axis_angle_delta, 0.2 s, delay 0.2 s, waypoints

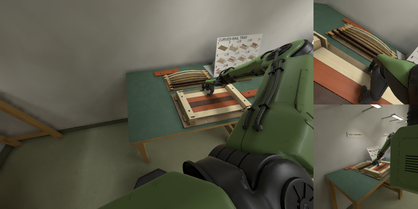R 483 -571 28, -11 11 -99, 97 -18 -13, 29, tips 16 16 107, 16 78 107, 6 43 74, -10 40 66. Base. Head -23 52. Camera 120 -30 578, 57 -24 -78, -39 -92 0

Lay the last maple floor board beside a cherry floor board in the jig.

position: 0.0 0.0 1.6; rotation: -0.91 -0.40 -0.02 0.1; gripper: 2.9; thumb: 0.0 0.0 0.0; index: 0.0 0.0 0.0; middle: 0.0 0.0 0.0; ring: 0.0 -0.1 -0.1
base: 0.0 0.0 0.0
head: 0.2 0.2
